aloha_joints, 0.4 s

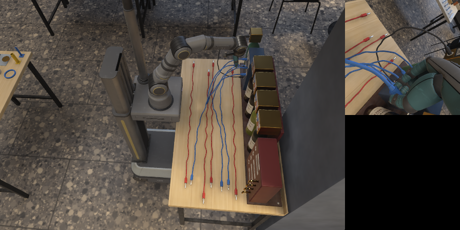R joints -12 22 9 86 17 59 -81, 486 193 312, 13 -26 -96, 1 96 -27, 9, tips 13 27 104, 18 49 106, 4 49 105. Torso joints 577. Base. Camera 271 -875 1476, -9 52 -85, 100 8 -5
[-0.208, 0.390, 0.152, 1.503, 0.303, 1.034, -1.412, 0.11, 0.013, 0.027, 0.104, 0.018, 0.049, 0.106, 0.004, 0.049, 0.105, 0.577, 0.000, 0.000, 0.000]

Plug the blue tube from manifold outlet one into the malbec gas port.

[-0.211, 0.417, 0.151, 1.472, 0.299, 1.034, -1.412, 0.00, 0.015, 0.042, 0.099, 0.017, 0.038, 0.102, 0.004, 0.046, 0.103, 0.577, 0.000, 0.000, 0.000]
